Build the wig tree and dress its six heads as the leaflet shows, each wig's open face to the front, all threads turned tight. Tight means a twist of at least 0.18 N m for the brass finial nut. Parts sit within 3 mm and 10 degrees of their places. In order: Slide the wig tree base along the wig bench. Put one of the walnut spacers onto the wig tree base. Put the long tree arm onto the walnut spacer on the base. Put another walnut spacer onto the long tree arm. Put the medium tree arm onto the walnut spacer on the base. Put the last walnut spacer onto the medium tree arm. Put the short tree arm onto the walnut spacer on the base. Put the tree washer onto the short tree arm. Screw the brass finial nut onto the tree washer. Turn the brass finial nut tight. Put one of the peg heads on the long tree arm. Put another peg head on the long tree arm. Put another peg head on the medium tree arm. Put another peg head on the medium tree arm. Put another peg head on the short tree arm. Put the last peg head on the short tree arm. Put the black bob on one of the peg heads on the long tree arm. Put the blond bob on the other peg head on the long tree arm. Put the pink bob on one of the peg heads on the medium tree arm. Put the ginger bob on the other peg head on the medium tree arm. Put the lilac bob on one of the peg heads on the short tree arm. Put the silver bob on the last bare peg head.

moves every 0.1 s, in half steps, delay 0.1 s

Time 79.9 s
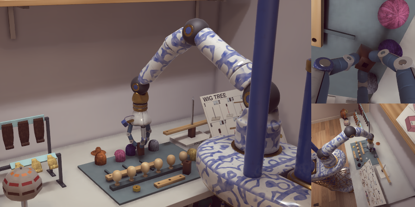C518 R485665637500600501467499594022t500485646i518509647m481510646e536548607

R500474500
hold
R500498500
hold
R502498501
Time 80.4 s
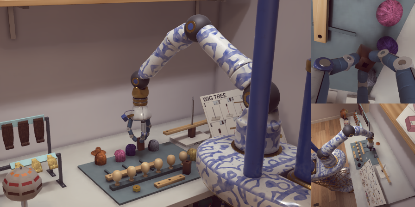C518 R485661637500600501467499594022t500485646i518509647m481510646e537544605

R514488514500498500500
R527476530500496500500
R544462547499494502500i487496494m513496495
R558452561499492502500
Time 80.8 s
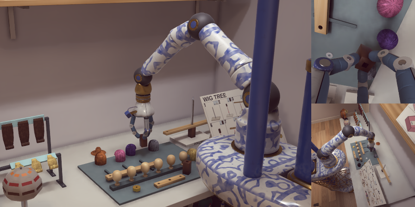C518 R489657641500600501465499594022t500485646i518509647m481510646e540543606

R565444570502490501500
R566444573502490501500
R565444570502490501500
R566444573502490501500
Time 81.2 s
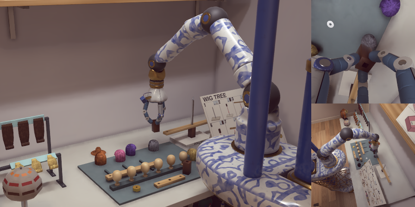C518 R503646656499600502458497591022t500485645i518509647m481510646e552538609

R568442573500490500500e554494515
R567442571500490500500e552500516
R568442573502490501500
R566444573502490501500
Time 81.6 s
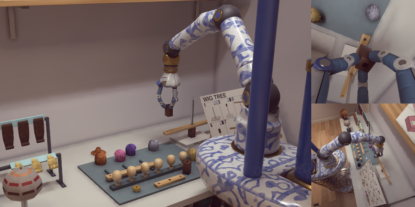C518 R517633672498600503451497587022t500485645i518509647m481510646e563536612

R566444573502490501500
R567446571502490501500
R562450567502490501500t500505498i486497494
R557454563502492501500
